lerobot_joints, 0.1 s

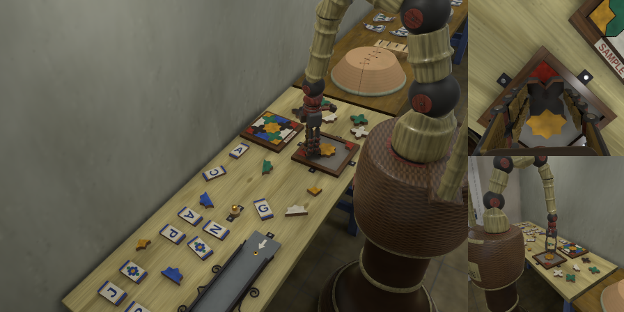R joints 32 20 47 103 0 10 -57, 380 -220 904, -1 0 -100, 42 -91 -1, 58. Torso joints 392. Base. Camera 252 1015 1963, 26 -70 -67, -96 -28 -8
{"j1.pos": 32.3, "j2.pos": 19.8, "j3.pos": 47.2, "j4.pos": 102.9, "j5.pos": -0.2, "j6.pos": 10.3, "j7.pos": -56.8, "grip.pos": 44, "t1.pos": 391.6, "forward.pos": 0.0, "left.pos": 0.0, "turn_left.pos": 0.0}

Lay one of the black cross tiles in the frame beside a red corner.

{"j1.pos": 32.1, "j2.pos": 19.9, "j3.pos": 47.2, "j4.pos": 102.9, "j5.pos": -0.2, "j6.pos": 10.3, "j7.pos": -56.6, "grip.pos": 40, "t1.pos": 391.6, "forward.pos": 0.0, "left.pos": 0.0, "turn_left.pos": 0.0}
